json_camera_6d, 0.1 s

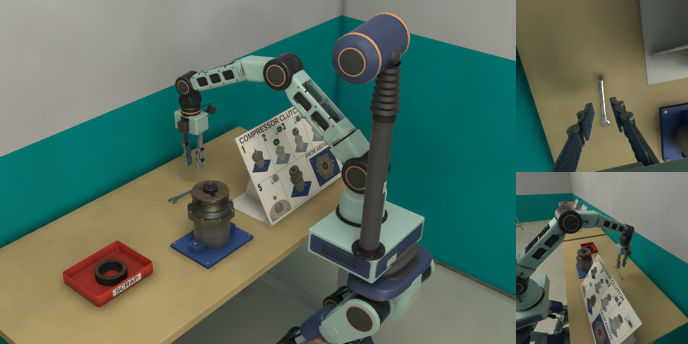R -214 -36 2259, 0 86 51, 81 29 -50, 36. Base. Camera 1259, 1 -85 -52
{"arm": {"position": [-0.214, -0.036, 2.259], "rotation": [0.581, -0.417, 0.698, 0.814, 0.294, -0.502], "gripper": 0.036}, "base": [0.000, 0.000, 0.000]}

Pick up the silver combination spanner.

{"arm": {"position": [-0.215, -0.005, 2.280], "rotation": [0.676, -0.383, 0.630, 0.737, 0.347, -0.580], "gripper": 0.036}, "base": [0.000, 0.000, 0.000]}
